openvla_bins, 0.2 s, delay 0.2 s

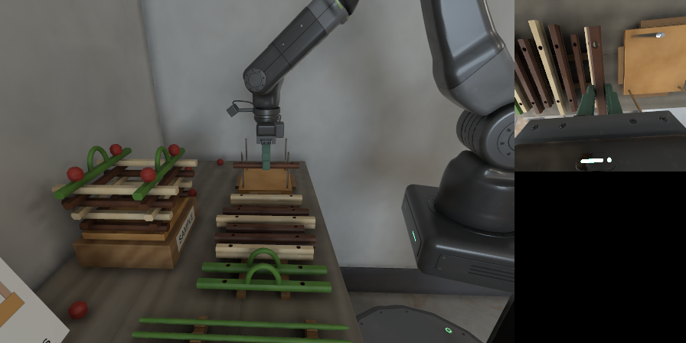R 25 -22 712, 1 92 40, 5 -40 92, 17. Base. Camera 397, -1 -92 -40

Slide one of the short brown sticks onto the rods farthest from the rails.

129 99 162 128 128 128 22 128 128 128
